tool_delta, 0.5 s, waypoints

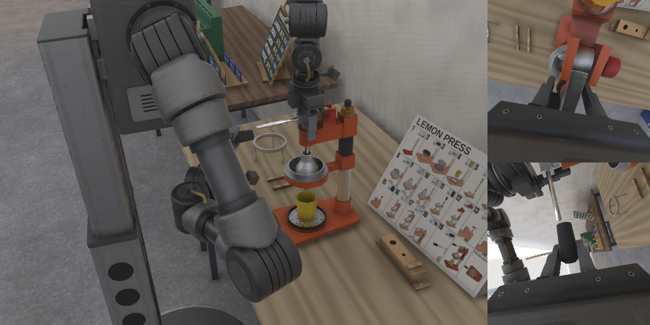R -62 629 1084, 29 2 96, -5 100 0, 28. L 119 661 1153, 0 100 0, 31 0 -95, 50. Base. Camera 973, -4 54 84, 100 6 0

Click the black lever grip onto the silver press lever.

R496496516503501494472 L500500500 B500500500
